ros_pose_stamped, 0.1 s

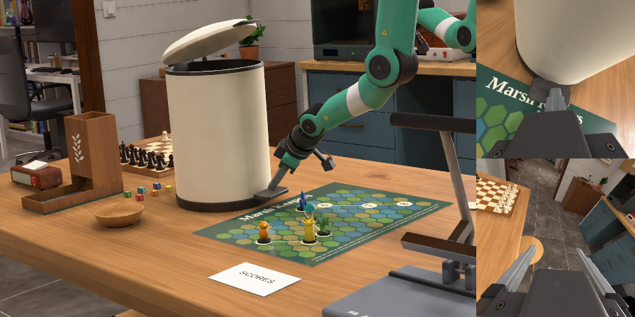R 502 -383 302, 79 -29 -54, -15 -95 29, 80. L 401 195 55, 68 -7 -73, 36 -83 42, 0. Camera -921 1523 562, 72 -66 -23, -69 -72 -7
right_pose: {position: {x: 0.5021, y: -0.3831, z: 0.3023}, orientation: {x: 0.878, y: 0.000, z: 0.450, w: 0.164}}
right_gripper: {position: 0.0800}
left_pose: {position: {x: 0.4012, y: 0.1951, z: 0.0554}, orientation: {x: 0.893, y: 0.257, z: 0.342, w: 0.139}}
left_gripper: {position: 0.0000}

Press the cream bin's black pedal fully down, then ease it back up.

right_pose: {position: {x: 0.5022, y: -0.3831, z: 0.3022}, orientation: {x: 0.878, y: 0.000, z: 0.450, w: 0.165}}
left_pose: {position: {x: 0.4012, y: 0.1951, z: 0.0624}, orientation: {x: 0.893, y: 0.257, z: 0.343, w: 0.139}}
